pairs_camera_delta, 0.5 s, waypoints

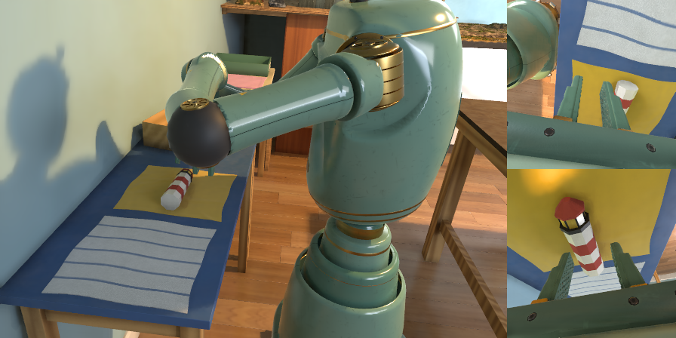R -172 -23 1086, -12 99 1, 99 12 -7, 48. L -111 -1 903, -6 90 44, -99 -12 9, 24. Base. Camera 555, 6 -89 -44

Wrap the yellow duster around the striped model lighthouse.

R: position x=+92 y=+27 z=+41 rotation rx=+23.9 ry=+2.9 rz=-2.3 grip=-28 | L: position x=+26 y=+66 z=+98 rotation rx=+0.0 ry=-0.7 rz=+0.2 | base forward=+0 left=+0 turn_left=+0.0
